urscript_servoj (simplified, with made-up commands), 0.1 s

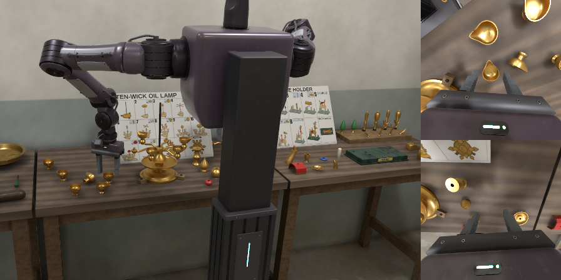R joints 103 34 -127 109 -58 1 -24, 426 -156 921, 0 0 -100, 10 -99 0, 56. L joints 85 62 -123 102 -53 -10 94, 394 327 827, 0 0 -100, 55 83 0, 57. Torso joints 810. Base. Camera -1132 511 1536, 87 -34 -35, -34 -94 6
right: servoj([1.7954, 0.5986, -2.2239, 1.9020, -1.0126, 0.0146, -0.4254])
right: rq_move(125)
left: servoj([1.4757, 1.0845, -2.1547, 1.7817, -0.9173, -0.1776, 1.6364])
left: rq_move(123)
set_torso([0.810])
set_base([0.000, 0.000, 0.0000])

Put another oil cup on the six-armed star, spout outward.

left: servoj([1.4446, 1.0662, -2.1579, 1.7586, -0.8881, -0.1930, 1.6323])
set_base([0.000, 0.000, -0.0001])
